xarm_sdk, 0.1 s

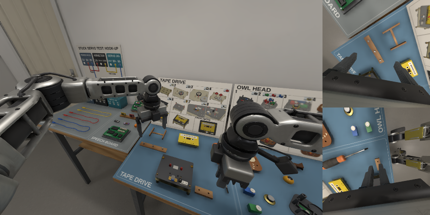R 344 -83 99, -2 1 -100, -100 2 2, 16. L 474 182 107, -1 0 -100, 72 -69 -1, 107. Base. Camera 126 28 435, 83 27 -49, 31 -95 0
right.set_servo_cartesian([344.1, -83.2, 99.1, 178.7, 0.5, -91.1])
right.set_gripper_position(121)
left.set_servo_cartesian([473.6, 182.4, 106.9, -179.5, 0.2, 46.4])
left.set_gripper_position(827)
base.move(0.0, 0.0, 0.0)

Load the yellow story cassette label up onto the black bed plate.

right.set_servo_cartesian([354.4, -134.5, 107.3, 179.2, 0.1, -91.2])
left.set_servo_cartesian([498.6, 133.8, 99.5, -179.9, 0.0, 33.4])
